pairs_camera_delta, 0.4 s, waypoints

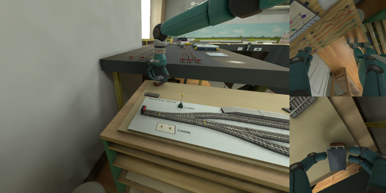R 73 -89 599, 0 86 52, -64 -40 66, 48, tips 0 -33 130, 12 33 131, -12 32 131. L -388 37 -241, 0 87 50, 79 -31 53, 126, tips 0 75 145, 12 -74 147, -12 -74 147. Base. Head -43 30. Camera 255, 0 -87 -49

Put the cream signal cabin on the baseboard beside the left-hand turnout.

R: position x=+0 y=+8 z=+4 rotation rx=+0.1 ry=+0.0 rz=+0.1 grip=-1 thumb thumb_x=+0 thumb_y=+2 thumb_z=+0 index index_x=+0 index_y=-2 index_z=+0 middle middle_x=+0 middle_y=-2 middle_z=+0 | L: position x=+0 y=+0 z=+0 | base forward=+0 left=+0 turn_left=+0.0 | head pan=+0.2 tilt=-0.1
